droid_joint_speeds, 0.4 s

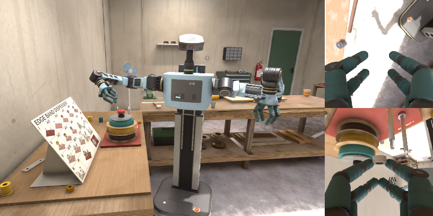R joints 101 130 -87 105 -41 104 6, 229 -452 1040, 24 74 -63, -95 31 0, 17, tips 19 -16 131, 19 18 131, -19 6 128, -19 -8 128. L joints 140 101 -115 121 -84 116 -116, 323 427 1025, 0 0 -100, -75 -66 0, 34, tips 19 25 131, 19 -26 131, -19 -26 131, -19 25 131. Torso joints 652. Base. Camera 1333 197 1322, -93 -27 -26, -28 96 2

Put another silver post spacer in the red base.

[-0.18, 0.11, 0.02, 0.12, 0.05, -0.05, -0.18, 0.98, 0.000, 0.000, 0.000, 0.000, 0.004, 0.004, 0.000, 0.006, 0.001, 0.000, -0.003, 0.004, -0.04, -0.01, 0.04, 0.00, 0.01, 0.00, 0.00, 0.69, 0.000, 0.000, 0.000, 0.000, 0.000, 0.000, 0.000, 0.000, 0.000, 0.000, 0.000, 0.000, -0.003, 0.000, 0.000, 0.000]
